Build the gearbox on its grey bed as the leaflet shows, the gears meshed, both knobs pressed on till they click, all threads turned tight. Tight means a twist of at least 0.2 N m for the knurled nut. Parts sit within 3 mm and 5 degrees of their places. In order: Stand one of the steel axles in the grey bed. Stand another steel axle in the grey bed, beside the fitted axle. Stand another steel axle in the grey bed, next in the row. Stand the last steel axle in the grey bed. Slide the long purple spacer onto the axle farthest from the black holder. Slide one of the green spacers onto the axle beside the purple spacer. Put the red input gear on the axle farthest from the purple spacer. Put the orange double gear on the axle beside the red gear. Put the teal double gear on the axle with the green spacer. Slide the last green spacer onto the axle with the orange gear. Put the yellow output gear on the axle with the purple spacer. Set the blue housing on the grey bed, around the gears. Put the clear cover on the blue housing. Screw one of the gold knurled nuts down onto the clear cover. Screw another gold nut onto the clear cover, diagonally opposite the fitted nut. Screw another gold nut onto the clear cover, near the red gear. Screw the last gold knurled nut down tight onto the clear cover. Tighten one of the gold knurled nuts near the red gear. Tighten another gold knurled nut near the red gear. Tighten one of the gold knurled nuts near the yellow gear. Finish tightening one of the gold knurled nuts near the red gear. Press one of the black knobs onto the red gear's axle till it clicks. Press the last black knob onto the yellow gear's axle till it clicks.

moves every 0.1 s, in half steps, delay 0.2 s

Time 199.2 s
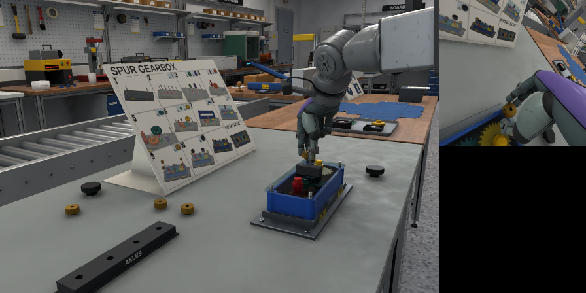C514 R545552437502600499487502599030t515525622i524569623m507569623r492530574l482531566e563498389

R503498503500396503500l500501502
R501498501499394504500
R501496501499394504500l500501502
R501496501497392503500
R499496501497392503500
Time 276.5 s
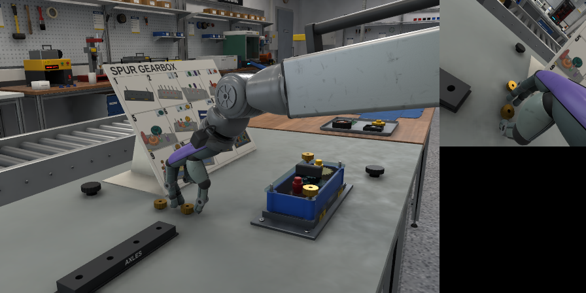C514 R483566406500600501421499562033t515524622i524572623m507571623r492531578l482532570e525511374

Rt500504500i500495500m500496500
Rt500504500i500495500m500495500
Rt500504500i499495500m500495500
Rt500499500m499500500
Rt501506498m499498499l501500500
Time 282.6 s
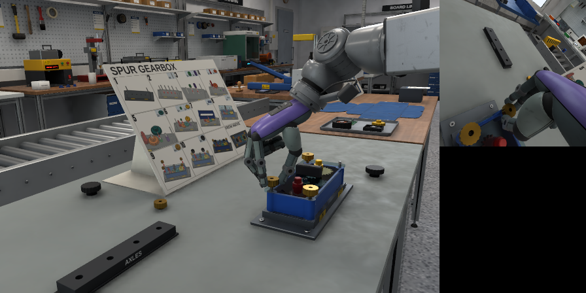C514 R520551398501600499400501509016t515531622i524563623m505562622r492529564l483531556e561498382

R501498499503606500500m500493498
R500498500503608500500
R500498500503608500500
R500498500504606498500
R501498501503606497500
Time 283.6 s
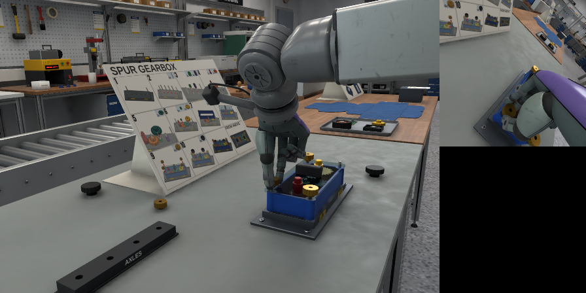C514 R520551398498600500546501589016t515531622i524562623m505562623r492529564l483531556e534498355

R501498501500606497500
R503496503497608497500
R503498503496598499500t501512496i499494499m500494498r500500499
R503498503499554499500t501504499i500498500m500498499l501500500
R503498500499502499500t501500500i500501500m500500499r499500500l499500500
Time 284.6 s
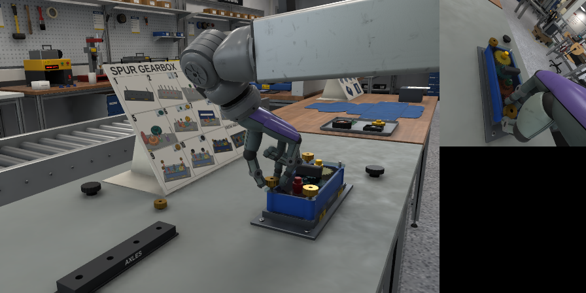C514 R520552398500600500592500540020t514529622i524563623m505564623r492529564l482531556e514499370

R504498498501394501500m501505500l500499506
R504498498501392501500t501499500r499501509l500501507
R504498498501394501500i499501500l500501510
R503496500501392501500
R503496500500392503500r500501503l500501505
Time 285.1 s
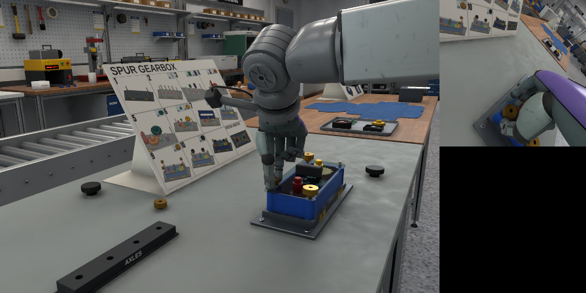C514 R520552398501600499518501598030t515525622i524570623m506570623r492529571l482531562e535499355

R503498500500394503500r500501503l500501504
R503498500502394504500l500501502
R503496500500394503500r500501502l500501502
R504496501500394503500l500500502
R501496501499394504500
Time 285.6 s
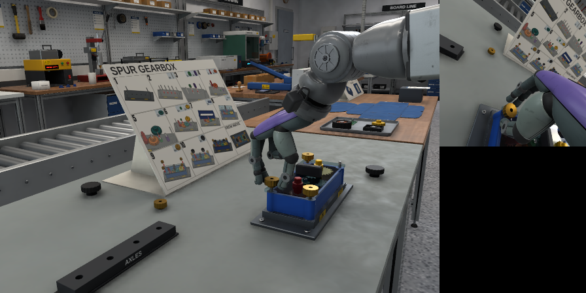C514 R520552398502600500428501569030t515525622i523570623m506570623r492531577l482532569e557498360

R501496501497394503500
R501498501497394503500
R501498501496392502500
R500498500497394500500
R500496500497394500500
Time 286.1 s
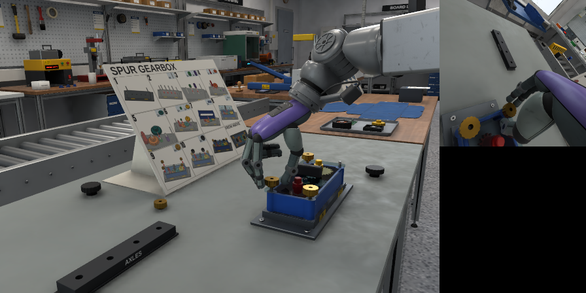C514 R520552398500600501402501479030t515525622i523570623m506570623r492532578l482532571e561499383

R503498500497392500500
R503498500499392499500t500502500i500497500m500499500
R500498500499392499500t500505500i500494500m500495500
R500496500497402497500i500494500
R500496500497436497500t500505500i500494499m500495500
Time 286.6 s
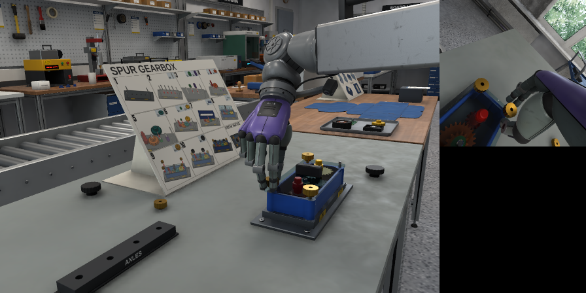C514 R520552398499600502464501407028t515526622i523568623m506569623r492532578l482532571e544499403

R501496499t500504500i500498500m500495500
Rt500499500i500498500m500499500
Rt500506498i499495499m500497499r500499499l501500499
R503498500500506500500t501512496i499492499m500495498r500499496l502499496
R503498500500544500500
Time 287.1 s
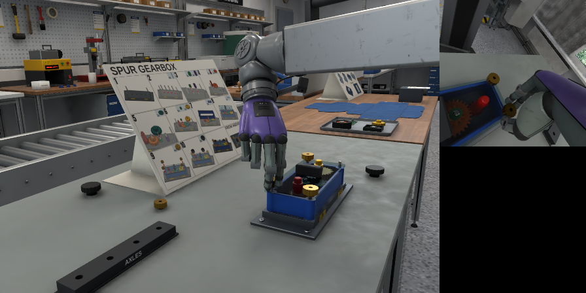C514 R520552398500600500501500400020t515530622i524565623m506565623r492532578l482532571e532499406

R503498500500584500500t501512496i499492498m500494497r500499496l502499496
R503498500500604500500t502512496m500493497r500499496l502499496
R501498499501610501500t503513495i498491498r500499496l501499496
R503496500500608503500t503515495i498490498m500492497r500499496l501499496
R501496499500610503500t502516494r500499496l501500497
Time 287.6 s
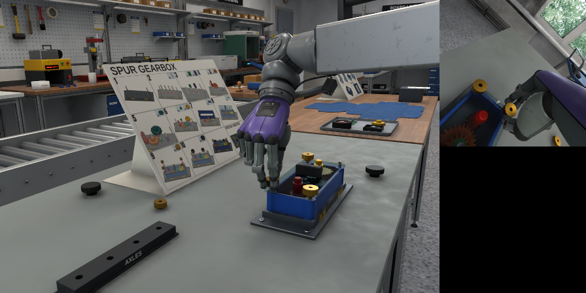C514 R520552398501600500444501417017t515532622i524563623m506564622r492530573l484530564e544499403

R501498499501610501500r500499496l501500497
R503498500501608501500m499494498r500499496
R503496500501608501500t503517494r500499496l500500498
R503496500503608500500
R503498500503606500500r499500496l500501499
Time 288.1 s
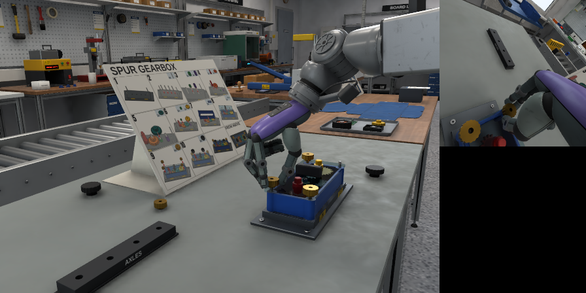C514 R520552398501600499400501504016t514531622i524562623m506563622r492528568l484530559e561499383

R503498500504602501500
R501496499503600500500
R500496500503602500500
R501498501501606499500
R501498501501608499500
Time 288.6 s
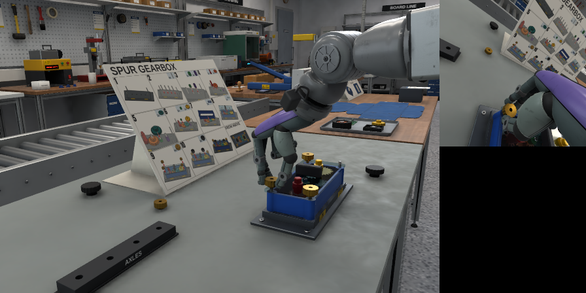C514 R520552398500600499446501584016t514531622i524562623m506563622r492528565l483530557e557498360

R501496501501608499500
R501496501501608499500
R501498501500608497500
R501496501500610497500
R504496501499610499500t506517494r500501497l500501500
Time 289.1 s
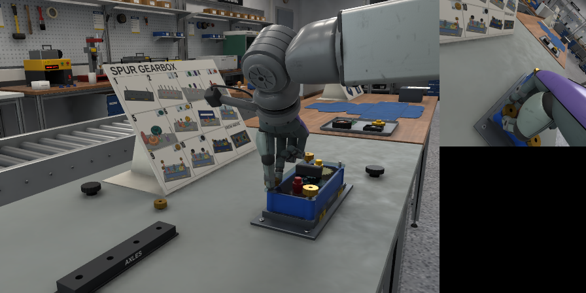C514 R520552398499600500541500591016t514531622i524561623m506563622r492528565l483530557e535499354

R504498501497608497500
R503496500496608499500
R501496501496604499500t504515495i499494498m500495498r500500499
R501496501496566499500t502506498i499497499m500498499
R503498500497514497500t500499500i500501500m500501500r500500501
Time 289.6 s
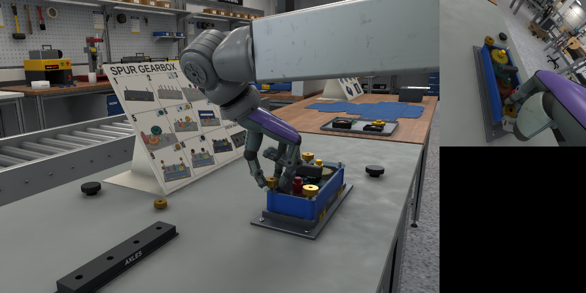C514 R520552398499600501599501516016t514531622i524561623m506563622r492529564l482531556e514499371

R503498500497458500500
R503498500497418500500t501499500i500501500
R503498497500398500500t500499500i500501500m500500499
R503498497500394500500t500498500i500502500m500502500r500500499
R503498497500394500500t500495500i500506500m500506500r500500502l500500502
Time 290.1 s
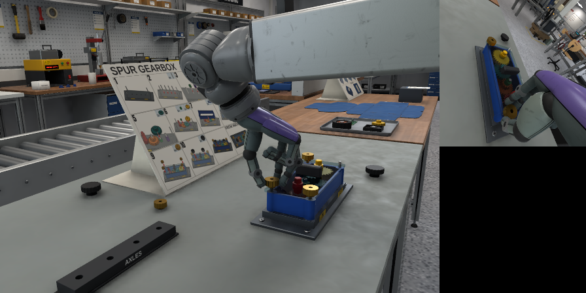C514 R520552398500600500593500536021t515528622i524563623m506564623r492529565l483531557e514499371

R503498497500394500500t500496500i500507500r499501505l500500507
R504498498501394501500t501498500i500505500m501503500r499501506l500500506
R504498498501394501500l500501508
R504498498501394501500t501501500r500501503l500501504
R504498498500394503500t500501500r500501503
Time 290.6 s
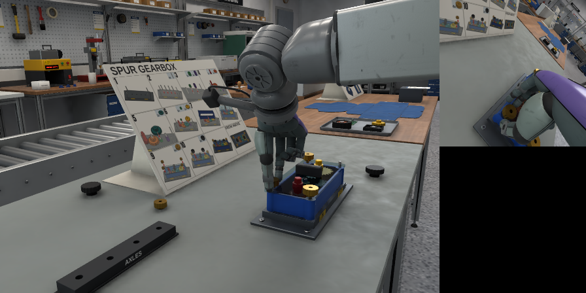C514 R520552398501600500522500598031t515524622i524570623m506570623r491530571l482531562e534499355

R504498498500394503500r500501503l500501502
R503498500500394503500r500501503l500501502
R504498501499394501500l500501502
R503498503497394503500r500500503l500500504
R501498501497394503500
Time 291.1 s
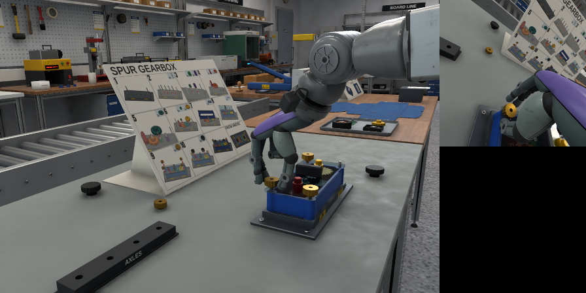C514 R520552398502600501431501572030t515525622i524570623m507570623r491531576l482533567e556499359

R501496501497394503500l500500501
R500496500497392503500l500500501
R500496500497392503500
R500498500496394502500
R503498500497392500500
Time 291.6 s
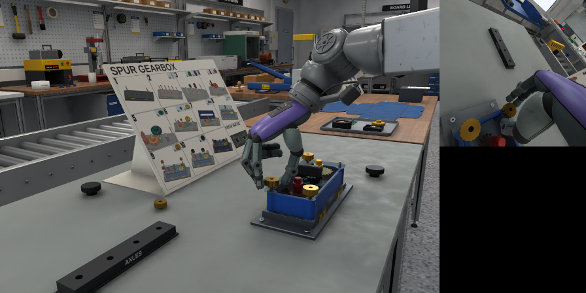C514 R520552398501600502402501483030t515525622i524570623m507570623r491531578l482532570e561499382

R503496500497392500500
R501496501496392499500t500501500i500497500
R500498500496394499500t500505500i500494500m500496500
R500498500496394499500i500493500
R501496499497428497500t500505500i500493499m500496500
